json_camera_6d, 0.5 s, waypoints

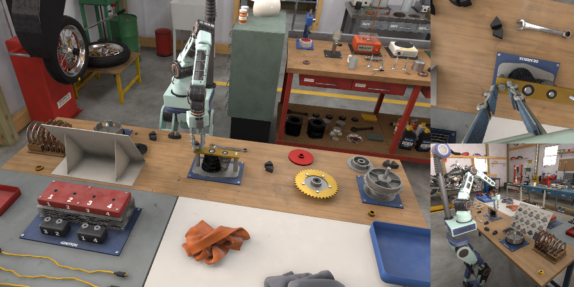R -84 8 1648, -3 81 58, 97 -13 22, 27. Base. Camera 1111, 3 -82 -58
{"arm": {"position": [-0.084, 0.008, 1.648], "rotation": [-0.252, -0.569, 0.783, 0.967, -0.127, 0.220], "gripper": 0.027}, "base": [0.000, 0.000, 0.000]}

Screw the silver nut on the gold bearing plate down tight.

{"arm": {"position": [-0.085, 0.008, 1.649], "rotation": [-0.665, -0.450, 0.596, 0.746, -0.370, 0.554], "gripper": 0.027}, "base": [0.000, 0.000, 0.000]}
